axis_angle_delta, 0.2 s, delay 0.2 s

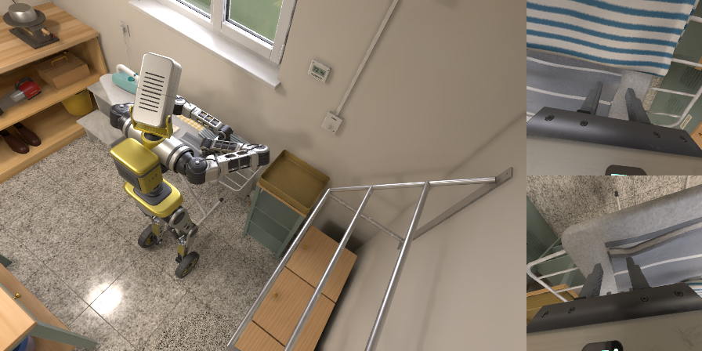R 301 -97 914, 22 1 -98, 3 100 2, 42. L 390 -104 913, 3 1 -100, -3 -100 -2, 42. Base. Camera -460 -696 2195, 56 21 -80, 56 -81 18

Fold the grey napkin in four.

right position: 0.0 0.1 -0.8
left position: 0.0 0.0 -0.8; rotation: -0.97 -0.22 0.10 0.1
